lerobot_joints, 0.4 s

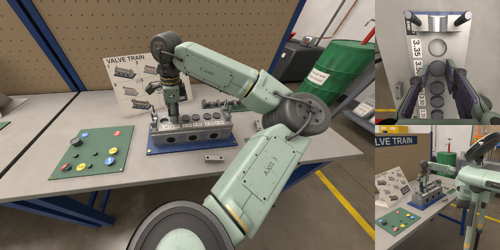R joints 60 107 -66 112 -65 105 -32, 632 -2 125, 0 0 -100, 100 0 0, 33. Torso joints 589. Base. Head -7 45. Camera 237 -10 461, 70 -9 -70, -12 -99 0
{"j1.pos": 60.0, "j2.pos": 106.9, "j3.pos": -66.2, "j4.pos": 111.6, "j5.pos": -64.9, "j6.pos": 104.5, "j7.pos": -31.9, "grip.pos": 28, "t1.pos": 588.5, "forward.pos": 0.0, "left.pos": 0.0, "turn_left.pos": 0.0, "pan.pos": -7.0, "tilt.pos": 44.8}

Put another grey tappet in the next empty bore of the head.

{"j1.pos": 60.1, "j2.pos": 106.8, "j3.pos": -66.3, "j4.pos": 111.8, "j5.pos": -65.0, "j6.pos": 104.4, "j7.pos": -31.8, "grip.pos": 36, "t1.pos": 588.5, "forward.pos": -0.1, "left.pos": -0.1, "turn_left.pos": 0.0, "pan.pos": -6.9, "tilt.pos": 44.7}
